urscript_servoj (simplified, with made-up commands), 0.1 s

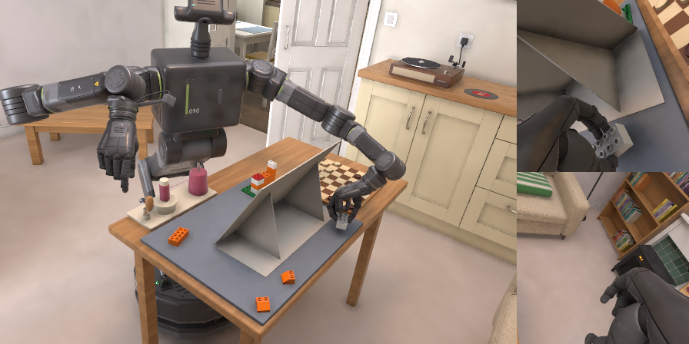R joints 99 70 -71 121 66 -97 70, 469 -337 292, -1 0 -100, 91 -42 -1, 29, tips 15 16 124, 15 77 126, 6 43 74, -10 40 66, -21 39 59. L joints 71 42 -61 57 106 -98 -126, 535 296 62, 18 -16 -97, 68 73 1, 27, tips 15 -25 124, 23 -67 125, 7 -67 125, -10 -40 61, -21 -40 55. Torso joints 207. Base. Camera 1300 -480 785, -75 44 -49, 47 88 8
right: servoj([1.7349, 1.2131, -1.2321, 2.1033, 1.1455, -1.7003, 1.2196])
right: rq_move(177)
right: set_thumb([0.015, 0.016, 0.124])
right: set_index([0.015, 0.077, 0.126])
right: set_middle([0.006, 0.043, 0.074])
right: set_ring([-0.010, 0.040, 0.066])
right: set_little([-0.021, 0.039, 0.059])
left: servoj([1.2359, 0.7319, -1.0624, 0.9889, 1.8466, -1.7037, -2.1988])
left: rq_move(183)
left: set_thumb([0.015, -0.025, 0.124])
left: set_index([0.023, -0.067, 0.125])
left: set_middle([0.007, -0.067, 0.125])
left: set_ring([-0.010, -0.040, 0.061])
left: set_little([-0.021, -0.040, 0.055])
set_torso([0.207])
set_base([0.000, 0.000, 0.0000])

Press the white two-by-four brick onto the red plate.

right: servoj([1.7358, 1.2132, -1.2314, 2.1035, 1.1462, -1.7011, 1.2194])
right: set_middle([0.006, 0.043, 0.073])
right: set_little([-0.021, 0.038, 0.059])
left: servoj([1.3330, 0.7623, -1.0684, 1.0510, 1.8942, -1.7871, -2.1242])
left: rq_move(221)
left: set_thumb([0.016, -0.036, 0.122])
left: set_index([0.023, -0.062, 0.124])
left: set_middle([0.006, -0.061, 0.123])
left: set_ring([-0.010, -0.040, 0.058])
left: set_little([-0.021, -0.040, 0.054])
set_base([0.000, 0.000, 0.0001])
